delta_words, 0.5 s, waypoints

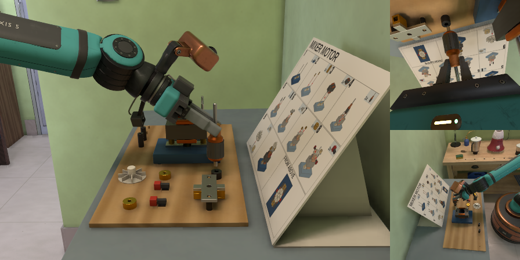R 30 259 730, 81 59 -3, 4 1 100, 21. Camera 379, -1 34 94, 100 3 0

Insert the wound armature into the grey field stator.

R left 56 up 103 away 103 tipaway 0 close 21
